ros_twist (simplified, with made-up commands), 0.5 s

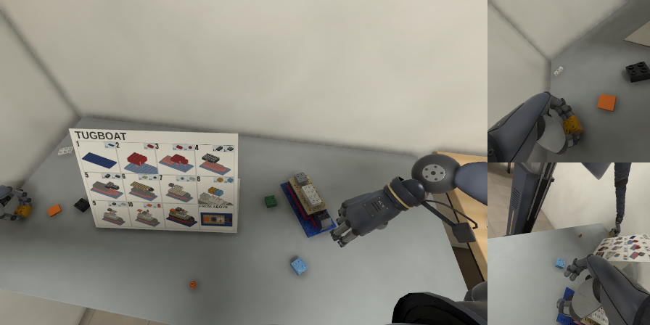R 282 -292 123, 0 0 -100, -17 99 0, 43, tips 15 18 124, 24 76 125, 6 76 125, -10 41 66, -22 39 59. L 523 623 21, 3 -1 -100, -99 12 -3, 26, tips 16 -26 124, 23 -67 125, 6 -66 125, -10 -41 62, -21 -40 55. Base. Camera 124 -10 666, 60 -8 -79, -13 -99 0

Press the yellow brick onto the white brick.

right_twist: {linear: {x: 0.000, y: 0.000, z: 0.000}, angular: {x: 0.00, y: 0.00, z: 0.00}}
right_gripper: {position: 0.043}
right_thumb: {thumb_x: 0.000, thumb_y: 0.000, thumb_z: 0.000}
right_index: {index_x: 0.000, index_y: 0.000, index_z: 0.000}
right_middle: {middle_x: 0.000, middle_y: 0.000, middle_z: 0.000}
right_ring: {ring_x: 0.000, ring_y: 0.000, ring_z: 0.000}
right_little: {little_x: 0.000, little_y: 0.000, little_z: 0.000}
left_twist: {linear: {x: -0.016, y: -0.033, z: 0.132}, angular: {x: 0.00, y: 0.00, z: -0.21}}
left_gripper: {position: 0.011}
left_thumb: {thumb_x: 0.000, thumb_y: 0.000, thumb_z: 0.000}
left_index: {index_x: 0.000, index_y: 0.000, index_z: 0.000}
left_middle: {middle_x: 0.000, middle_y: 0.000, middle_z: 0.000}
left_ring: {ring_x: 0.000, ring_y: -0.002, ring_z: -0.008}
left_little: {little_x: -0.001, little_y: -0.001, little_z: -0.005}
cmd_vel: {linear: {x: 0.000, y: 0.000}, angular: {z: 0.000}}
